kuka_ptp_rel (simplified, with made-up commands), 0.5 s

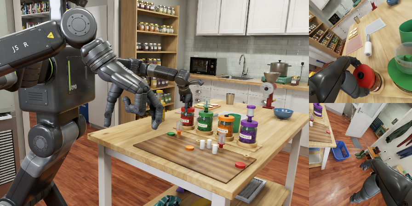R joints 71 81 -48 115 86 -77 18, 413 -366 316, 0 0 -100, 97 26 0, 91, tips 15 -6 124, 24 100 125, 6 100 125, -10 41 66, -21 39 60. L joints 65 75 -73 88 47 -87 100, 427 594 132, 2 0 -100, -9 -100 0, 72, tips 14 -5 124, 24 -92 125, 6 -92 125, -10 -41 57, -22 -41 51. Torso joints 383. Base. Camera 596 -880 480, -24 95 -21, 97 25 3

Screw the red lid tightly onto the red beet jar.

R: PTP_REL {A1 -0.07, A2 0.02, A3 -0.03, A4 -0.18, A5 0.05, A6 0.11, A7 -0.18}
R: GRIP(91.1)
L: PTP_REL {A1 -5.35, A2 12.00, A3 -0.14, A4 2.13, A5 16.24, A6 38.36, A7 -52.56}
L: GRIP(57.0)
L: SET_ring({ring_x -0.5, ring_y -2.6, ring_z -1.7})
